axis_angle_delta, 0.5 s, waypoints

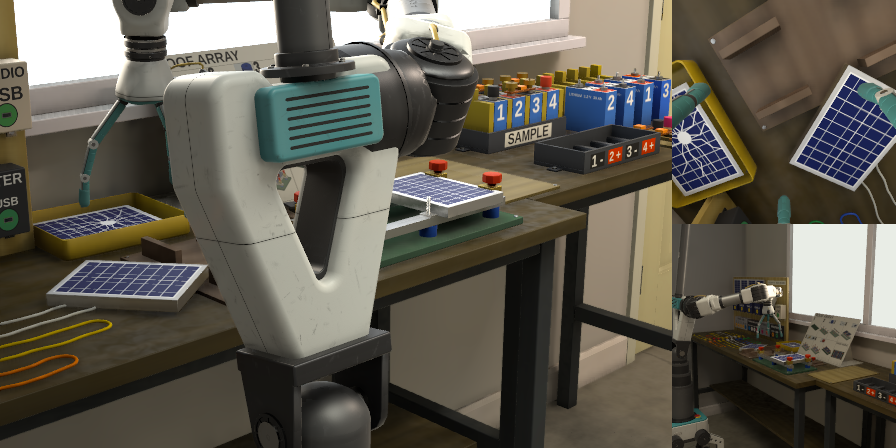R 572 -179 97, 6 -1 -100, -54 84 -4, 172, tips 0 -92 200, 80 46 200, -80 46 200. Base. Camera -771 682 525, 71 -65 -29, -68 -74 0

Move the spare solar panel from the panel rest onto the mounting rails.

position: -4.7 7.0 -2.0; rotation: -0.03 0.04 1.00 68.6; gripper: 17.1; thumb: 0.0 0.0 0.0; index: 0.0 0.0 0.0; middle: 0.0 0.0 0.0
base: 0.0 0.0 0.0
